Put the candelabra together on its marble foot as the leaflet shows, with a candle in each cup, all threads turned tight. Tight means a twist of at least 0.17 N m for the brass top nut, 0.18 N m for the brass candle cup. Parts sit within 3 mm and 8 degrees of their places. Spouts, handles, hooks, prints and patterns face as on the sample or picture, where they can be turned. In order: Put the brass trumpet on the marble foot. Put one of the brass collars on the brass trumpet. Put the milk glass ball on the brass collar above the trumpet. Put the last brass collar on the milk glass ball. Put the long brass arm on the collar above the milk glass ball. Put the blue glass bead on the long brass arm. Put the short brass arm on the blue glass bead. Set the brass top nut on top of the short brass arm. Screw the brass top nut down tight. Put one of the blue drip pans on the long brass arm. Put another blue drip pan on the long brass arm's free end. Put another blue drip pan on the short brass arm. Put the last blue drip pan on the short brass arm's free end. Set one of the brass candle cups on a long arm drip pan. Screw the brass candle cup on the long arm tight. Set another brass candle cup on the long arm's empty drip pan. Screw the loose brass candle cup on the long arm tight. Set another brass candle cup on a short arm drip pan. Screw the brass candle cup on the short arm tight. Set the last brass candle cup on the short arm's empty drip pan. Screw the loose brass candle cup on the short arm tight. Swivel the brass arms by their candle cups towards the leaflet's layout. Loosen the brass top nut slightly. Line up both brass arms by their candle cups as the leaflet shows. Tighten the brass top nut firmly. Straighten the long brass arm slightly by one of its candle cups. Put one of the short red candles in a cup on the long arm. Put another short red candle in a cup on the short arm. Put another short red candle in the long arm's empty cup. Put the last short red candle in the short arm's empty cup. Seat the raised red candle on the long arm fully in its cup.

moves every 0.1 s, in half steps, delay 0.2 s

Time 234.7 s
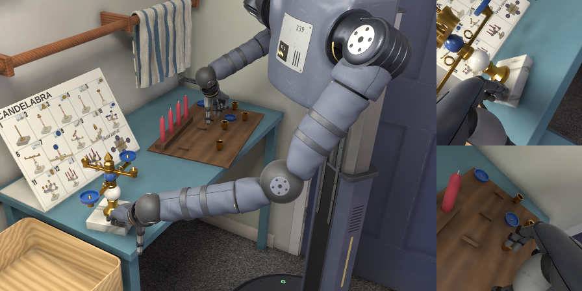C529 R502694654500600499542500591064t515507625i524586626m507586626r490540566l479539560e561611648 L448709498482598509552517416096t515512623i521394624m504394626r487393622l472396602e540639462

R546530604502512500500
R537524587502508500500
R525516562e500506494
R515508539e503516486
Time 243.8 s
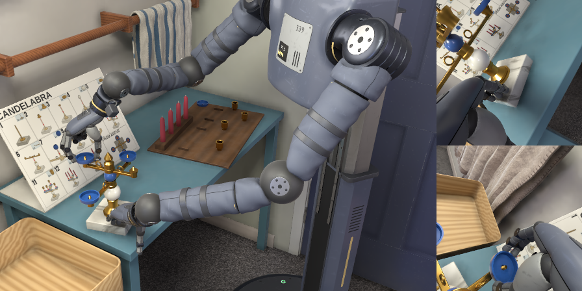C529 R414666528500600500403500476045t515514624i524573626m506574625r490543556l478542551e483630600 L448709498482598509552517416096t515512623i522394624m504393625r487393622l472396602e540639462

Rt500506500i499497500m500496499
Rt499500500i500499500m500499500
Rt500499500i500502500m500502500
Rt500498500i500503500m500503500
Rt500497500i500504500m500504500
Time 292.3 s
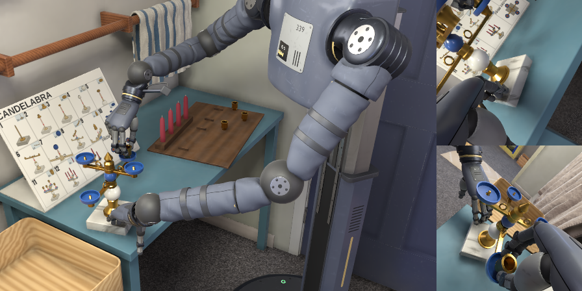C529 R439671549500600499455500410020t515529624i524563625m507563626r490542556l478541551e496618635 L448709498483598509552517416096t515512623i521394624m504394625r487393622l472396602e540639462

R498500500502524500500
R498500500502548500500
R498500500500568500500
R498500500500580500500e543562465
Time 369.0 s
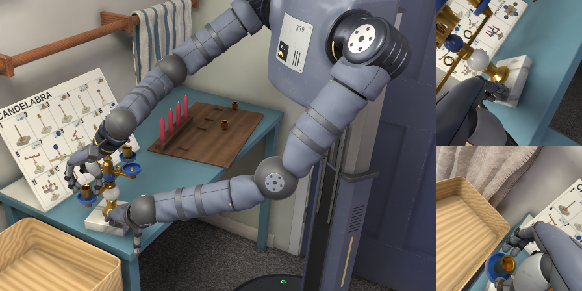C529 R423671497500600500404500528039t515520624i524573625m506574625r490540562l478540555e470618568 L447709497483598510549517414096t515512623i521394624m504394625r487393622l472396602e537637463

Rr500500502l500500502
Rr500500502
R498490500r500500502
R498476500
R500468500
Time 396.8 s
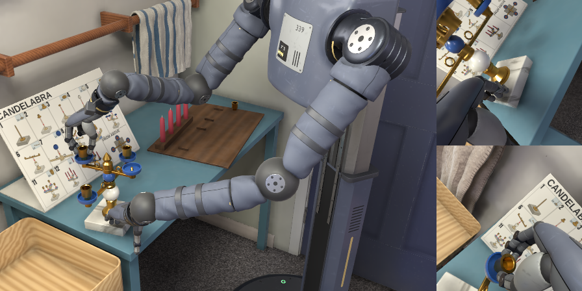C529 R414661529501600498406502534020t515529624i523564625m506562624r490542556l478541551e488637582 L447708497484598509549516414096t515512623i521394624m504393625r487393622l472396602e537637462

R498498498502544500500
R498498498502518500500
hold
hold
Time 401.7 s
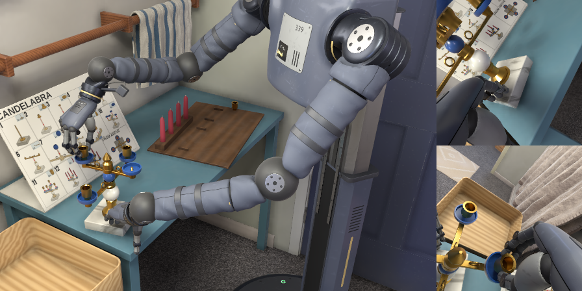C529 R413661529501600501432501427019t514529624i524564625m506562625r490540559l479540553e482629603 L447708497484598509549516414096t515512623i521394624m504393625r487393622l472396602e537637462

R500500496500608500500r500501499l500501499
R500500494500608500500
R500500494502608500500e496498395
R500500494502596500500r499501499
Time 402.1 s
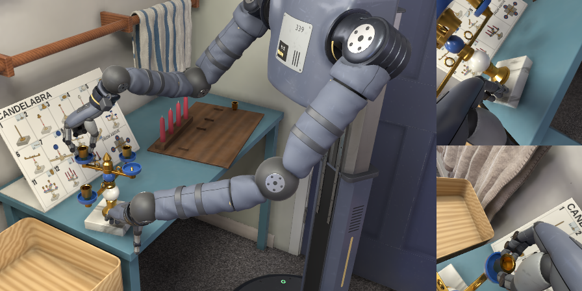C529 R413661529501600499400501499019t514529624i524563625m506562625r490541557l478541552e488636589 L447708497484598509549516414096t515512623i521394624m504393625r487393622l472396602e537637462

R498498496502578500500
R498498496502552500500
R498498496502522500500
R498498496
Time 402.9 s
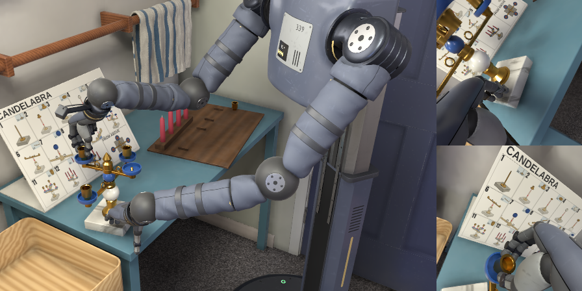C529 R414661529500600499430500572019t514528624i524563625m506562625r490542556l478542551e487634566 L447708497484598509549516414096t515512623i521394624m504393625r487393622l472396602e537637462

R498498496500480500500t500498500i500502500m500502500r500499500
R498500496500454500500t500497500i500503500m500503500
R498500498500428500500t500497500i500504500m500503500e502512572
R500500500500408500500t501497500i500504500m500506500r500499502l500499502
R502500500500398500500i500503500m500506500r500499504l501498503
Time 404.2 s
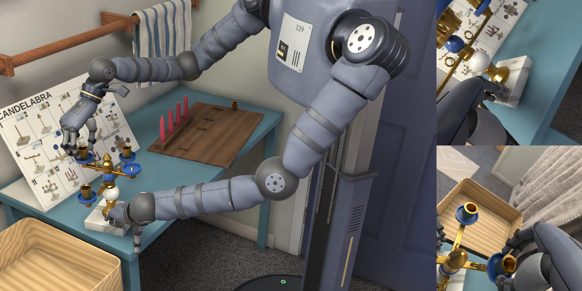C529 R414661529501600501447501415032t514523624i524570625m506571625r490540565l478539558e481627604 L447708497484598509549516414096t515512623i521394624m504393625r487393622l472396602e537637462

R498498498500396500500l501500501
R500498498500394500500
R500498498500392500500
R500498498500400500500
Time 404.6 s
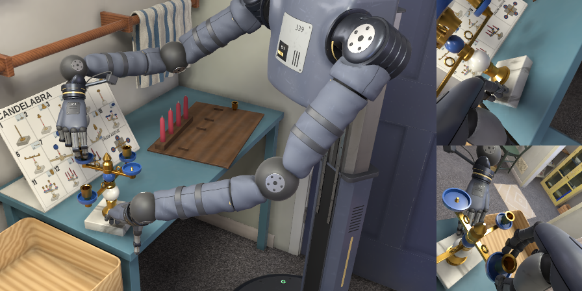C529 R413661529500600501513501401032t515523624i524570625m506571625r490540566l479539559e471618597 L447708497484598509549516414096t515512623i521394624m504393625r487393622l472396602e537637462

R500498498500418500500
R500498500500444500500
R500498502502474500500
R502500502
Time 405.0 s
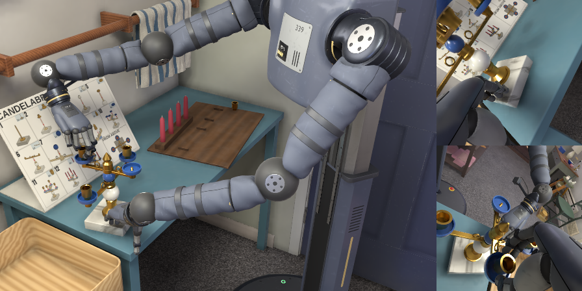C529 R413661528500600500579500439032t515523624i524570625m506571625r490540566l479539559e461604575 L447708497484598509549516414096t515512623i521394624m504393625r487393622l472396602e537637462

hold
R500502502
R498500500500500500500t500505500i500495500m500495500
R500500500500498500500
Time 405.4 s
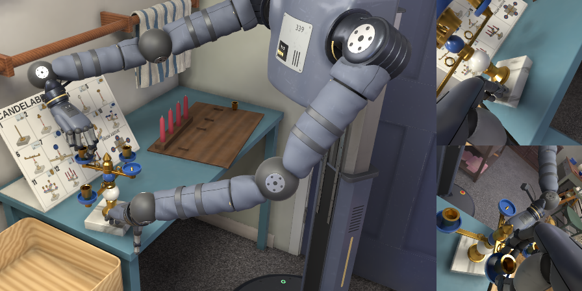C529 R413661529500600500583500444032t515523624i524570625m506571625r490540566l479539559e460601570 L447708497484598509549516414096t515512623i521394624m504393625r487393622l472396602e537637462

Rt500505500i500495500m500495500
R500502502500498500500t500504500i500495500m500495500
Rt500499500i500497500m500495500
Rt500501500i500499500m500499500
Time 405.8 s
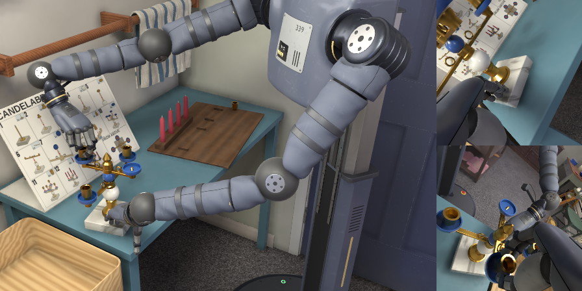C529 R413661529500600500584500445023t515527625i524565625m506565625r490540566l479539559e460600570 L447708497484598509549516414096t515512623i521394624m504393625r487393622l472396602e537637462

R500502502500514500500t501508498i499496499m500498499r500501499l500500499
R500502502500540500500t501514496i499494498m500496497r500500497l500500497
R500500502500566500500t501515496i499493498m500494497
R500500502498588500500t502514496r500500497l501500497
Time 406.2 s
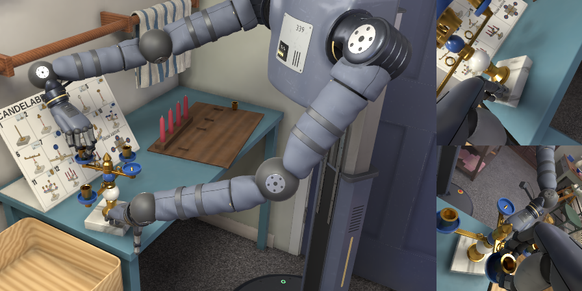C529 R413661529500600501579500439021t515528624i524564626m506564625r490540566l479539559e460601571 L447708496484598509549516414096t515512623i521394624m504393625r487393622l472396602e537637462

R500500502498602502500i498492498m499493498r500500497
R502500500500608502500r500500497l500501498
R502500500500606500500r500500497l500500498
R500500500498604500500
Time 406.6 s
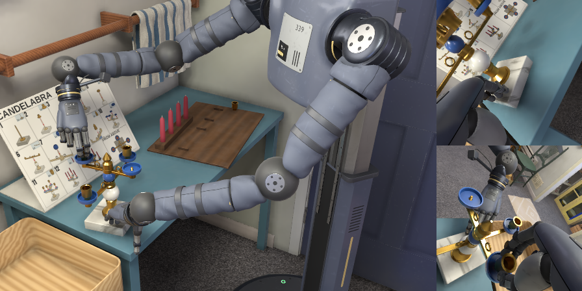C529 R413661529500600501522501403019t515530624i524564626m506564625r490540562l479540555e468615592 L447708497484598509549516414096t515512623i521394624m504393625r487393622l472396602e537637462

R500500500498602500500i499491497r500501497l500501498e552546528
R500500500500602502500
R500500498500604500500e542546479
R500500498500606500500r500501498l500501498
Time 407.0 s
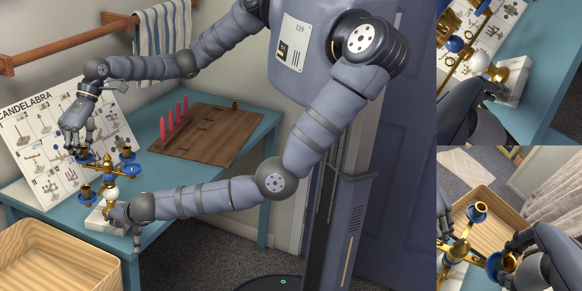C529 R413661529501600500447500415019t515530624i524564626m506563625r490540558l479540553e479625604 L447708497484598509549516414096t515512623i521394624m504393625r487393622l472396602e537637462

R500500500500606500500
R498500500502608500500
R498500500502608500500i499492498m500495498r499502499
R500500498502608500500e496504401
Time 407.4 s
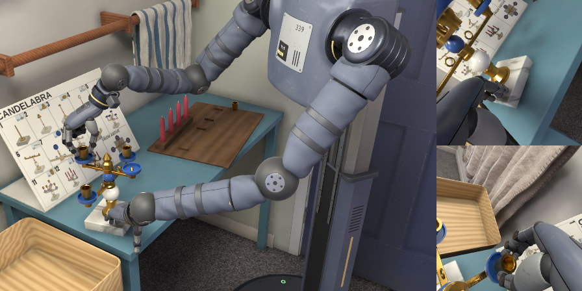C529 R413662529501600499402500479019t515529624i524564625m506562625r490541556l478542551e487635596 L447708497484598509549516414096t515512623i521394624m504393625r487393622l472396602e537637462

R498500498502602500500
R498500500502586500500
R500498500502564498500
R500500500502532498500
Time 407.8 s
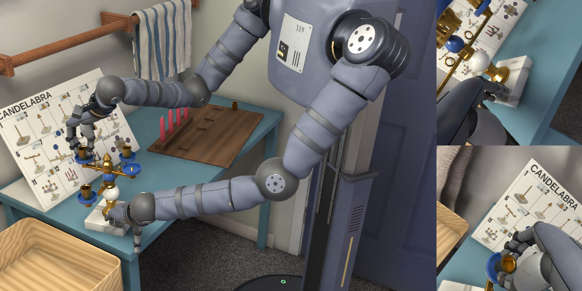C529 R413662529500600499416500554019t514528624i524563625m506562625r490543556l478542551e488637575 L447708497484598509549516414096t515512623i521394624m504393625r487393622l472396602e537637462

R498500500
hold
hold
Rt502510498i499495499m500497499
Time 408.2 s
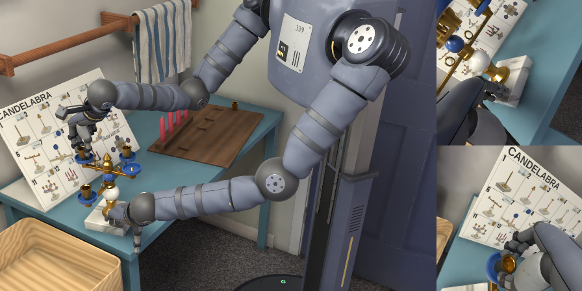C529 R413662529500600500430500571019t514529624i524563625m506562625r490543556l478542551e487635566 L447708497484598509549516414096t515512623i521394624m504393625r487393622l472396602e537637462

R498500500500494500500t500502500i500499500m500499500e495498512
R498500500500472500500t500499500i500501500m500501500
R500500500500444500500t500498500i500502500m500503500
R500500500500418500500t500497500i500504500m500504500
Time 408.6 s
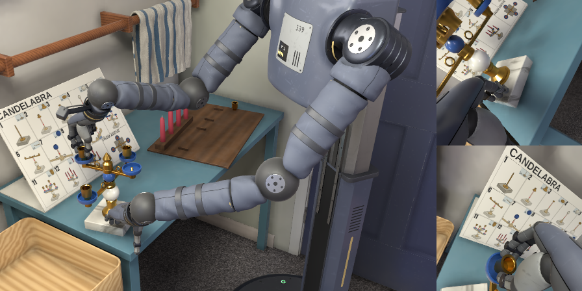C529 R413661529500600500426500568021t514527625i524564626m506563625r490543556l478542551e486635567 L447708497484598509549516414096t515512623i521394624m504393625r487393622l472396602e537637462

R500500500500402500500t500496500i500506500m500506500r500500501l500500501
R502500500500394500500r500498504l500498504e498492604
R502500500500392500500t501498500r500499503l501497504
R502500500498392498500t501500500r500498506l500499504
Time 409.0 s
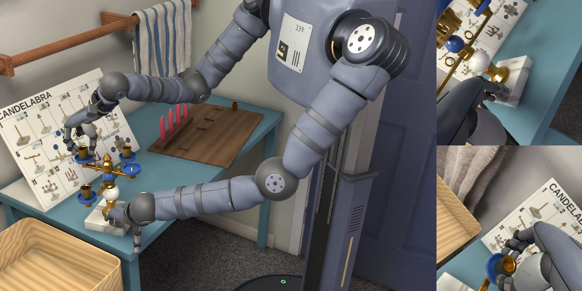C529 R413661529500600500402500520028t514524625i524568626m506567625r490543556l478542551e488637583 L447708497484598509549516414096t515512623i521394624m504393625r487393622l472396602e537637462

R500500500498394498500m501501500l500500502
R500500500498396500500r500500504l500500502
R500500500498398500500r500500502l501500502
R498498500498398498500r500500502
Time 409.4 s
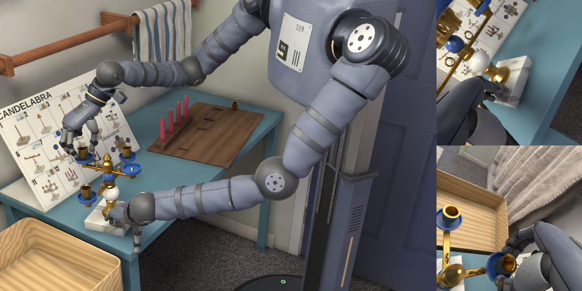C529 R413662529500600501424501435033t515523624i524571626m506570625r490540563l478540556e484630601 L447708497484598509549516414096t515512623i521394624m504393625r487393622l472396602e537637462

R498498500498398498500r500500502l501500502
R498498500498396500500r500500502
R500500498498394500500
R500498498498394500500l500500501
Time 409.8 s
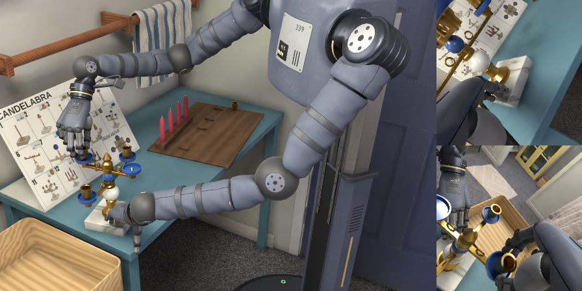C529 R413662529500600501482501402033t515523624i524571626m507570625r490540565l479540558e475621602 L447708497484598509549516414096t515512623i521394624m504393625r487393622l472396602e537637462

R500498498500394500500
R500498498500406500500
R500498500502426500500
R502498502502456500500
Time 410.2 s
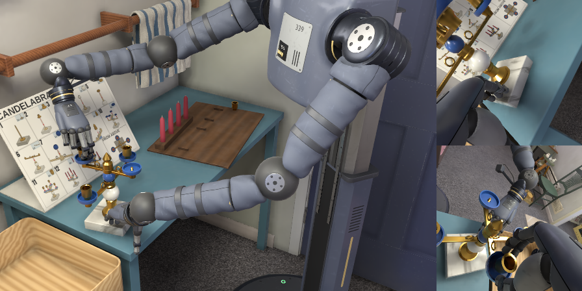C529 R413662529500600499566500425033t515523624i524571626m507570625r490540566l478539559e464609584 L447708497484598509549516414096t515512623i521394624m504393625r487393622l472396602e537637462

hold
hold
R500502502500500500500
hold
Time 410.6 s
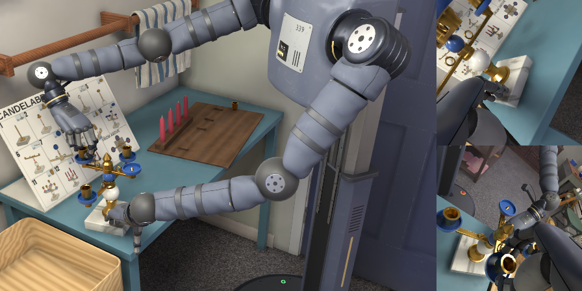C529 R413661529500600500584500445033t515523624i524571626m507570625r490540566l478539559e460600570 L447708496484598509549516414096t515512623i521394624m504393625r487393622l472396602e537637462

hold
hold
hold
R500498500t500505500i500494500m500495500
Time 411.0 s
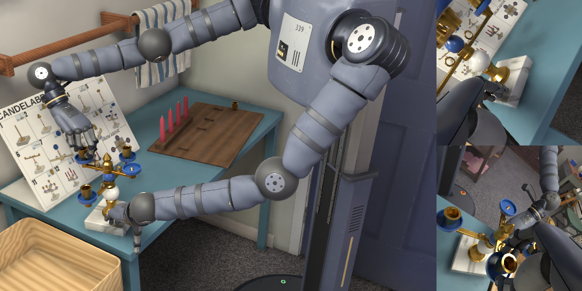C529 R413662529500600500584500445033t515523624i524571626m507570625r490540566l478539559e460600570 L447708497484598509549516414096t515512623i521394624m504393625r487393622l472396602e537637462

R500496498500498500500
R500498498500496500500t500505500i500494500m500495500
Rt500505500i500494500m500495500
Rt500500499i499499500m500495500
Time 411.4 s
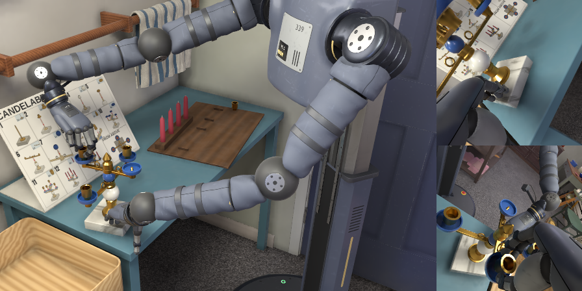C529 R413661529500600500584500446024t515527625i524566626m507566625r490540566l478539559e460600569 L447708497484598509549516414096t515512623i521394624m504393625r487393622l472396602e537637462

R500500500500506502500t500501500i499497499m500499500
R500500500500528502500t500507498i499495498m500498499r500500499
R500500500500556500500t501513497i499492498m499497498r500500497l500500497
R500500502500580500500t501512497i499494498m499496498l501500497
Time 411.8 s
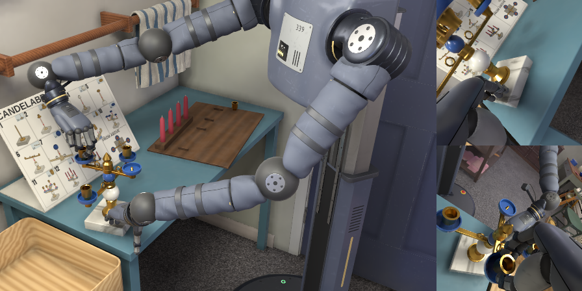C529 R413661528499600500582501443022t515527625i524564626m507563626r490540566l478539559e460600570 L447708497484598509549516414096t515512623i521394624m504393625r487393622l472396602e537637462

R500500502500598500500r500500497
R502500500500606500500i499493498r500500497l501501498
R502500500498608500500t502512497i499492498m500496498l501501498
R502500500498606500500t503514497i499491498m500495498r500500497l500500498
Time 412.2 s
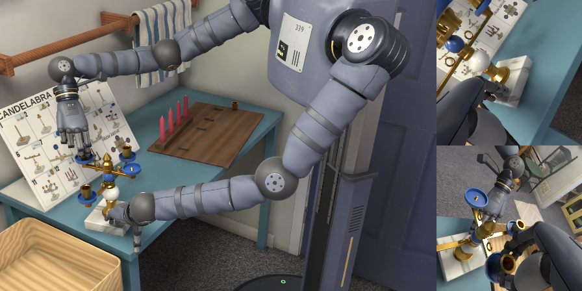C529 R413661529500600501541501409020t514529624i524564626m506563625r490540563l479539557e467613589 L447708497484598509549516414096t515512623i521394624m504393625r487393622l472396602e537637462

R502500498498602500500t503514496r500500497l500500498e551546538
R502500496500602500500l500500498e550550508
R502500496500602500500t504514496r500501497l500501498
R500500496500604500500i498491497l500501498
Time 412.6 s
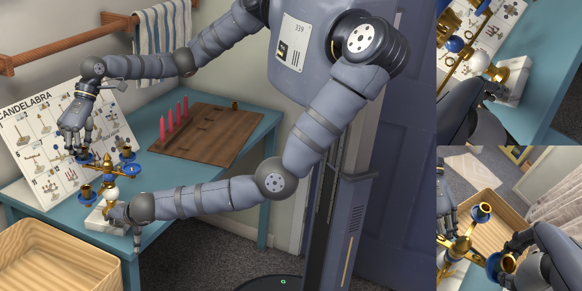C529 R413661529501600500454501411019t514529624i525564626m506563625r490540559l479540554e478624604 L447708497484598509549516414096t515512623i521394624m504393625r487393622l472396602e537637462

R500500496502606500500
R500500496502608500500
R500500496502608500500r500501499l500501499
R500500496502608500500
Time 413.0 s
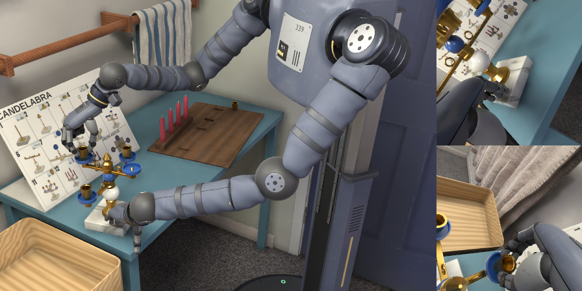C529 R413661529501600499404501471019t514529624i524563626m506563625r490541557l478541551e486633598 L447708497484598509549516414096t515512623i521394624m504393625r487393622l472396602e537637462

R500500496502606500500e494498395
R500498496504594500500r499501499
R500498496504574498500
R498498496502544498500
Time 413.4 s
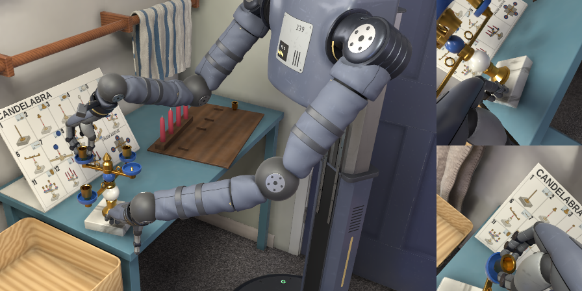C529 R413661529500600498412501548019t514529624i524563626m506562625r490542556l478542551e488637578 L447708497484598509549516414096t515512623i521394624m504393625r487393622l472396602e537637462

R500498496502516500500
R500498498502504500500
hold
Rt504511497i499493498m500497499
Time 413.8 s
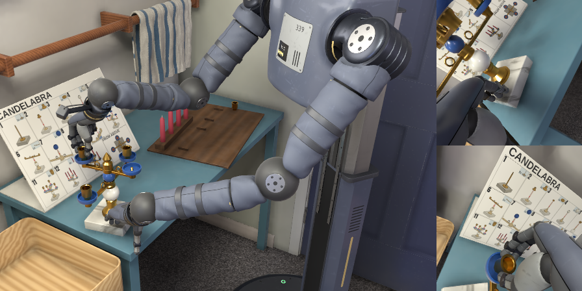C529 R414661529500600499429500570019t513529624i524563625m506562625r490543556l478542551e487635567 L447708497484598509549516414096t515512623i521394624m504393625r487393622l472396602e537637462

Rt502505499i499497499m500499499
R498498498500496500500t500499500i500501500m500501500
R498498496500474500500t500498500i500502500m500502500
R500500498500450500500t500497500i500503500m500503500e500510552
R502500500500424498500t501497500i500504500m500504500
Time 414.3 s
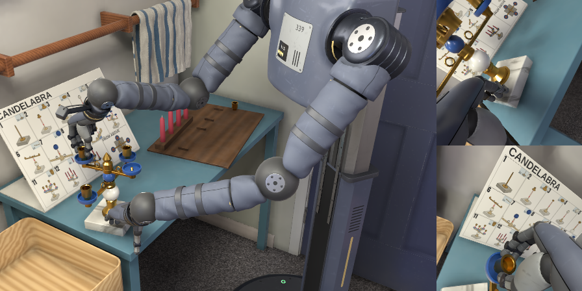C529 R413661529500600499428500570021t513528624i524564626m506563625r490543556l478542551e487634567 L447708497484598509549516414096t515512623i521394624m504393625r487393622l472396602e537637462

R500500500500404500500t501497500i500505500m500505500r500500503l500498503
R500502500500396500500t501498500r500499503l500499503
R502502500500394500500t501499500r500498507l501497504
R502500500500392500500r500500504l501499505
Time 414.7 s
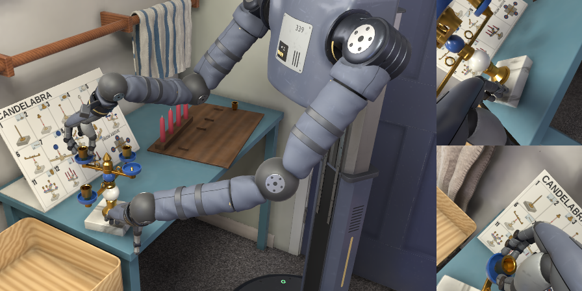C529 R413661528500600500403500523029t514524624i524568626m506568625r490542556l478542551e487637582 L447708497484598509549516414096t515512623i521394624m504393625r487393622l472396602e537637462

R500500500498392500500r500500504l500500503
R498500502498396498500l500500503
R500500502498398498500r500500502
R498498502498398500500r500500502
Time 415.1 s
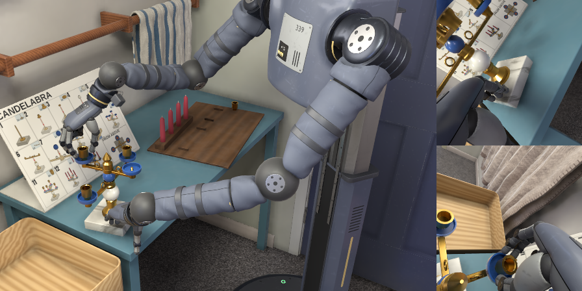C529 R414661528500600501417501444032t515523624i524570626m506570625r490541562l478540557e484631601 L447708497484598509549516414096t515512623i521394624m504393625r487393622l472396602e537637462

R498498500498398500500l501500501
R498500500500398498500r500499501l501500501
R500500498500396498500
R500498498498394500500r500499501
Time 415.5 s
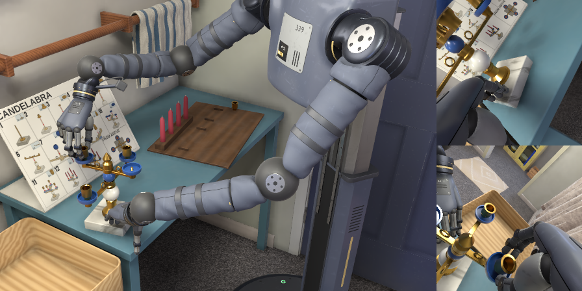C529 R413661529500600501480501402032t515523624i524570626m506570625r490541565l478539559e475622602 L447708497484598509549516414096t515512623i521394624m504393625r487393622l472396602e537637462

R500498498498392500500
R500498500500404500500
R500498500500422500500
R502500500500450500500
